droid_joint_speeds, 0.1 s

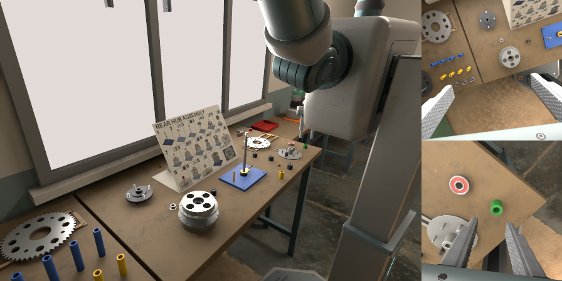R joints 87 78 -122 111 -84 59 -101, 383 -441 76, -18 24 -95, -79 -62 -1, 46. L joints 14 134 6 103 138 -100 14, 352 488 650, 0 0 -100, 0 -100 0, 128. Torso joints 865. Base. Camera -228 752 579, 71 -58 -40, -63 -78 1

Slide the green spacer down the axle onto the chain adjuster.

[-0.07, -0.03, 0.00, -0.07, 0.01, -0.06, -0.05, 0.64, 0.01, 0.00, 0.00, 0.01, 0.00, 0.00, 0.00, 0.00, 0.000, 0.000, 0.000, 0.00]
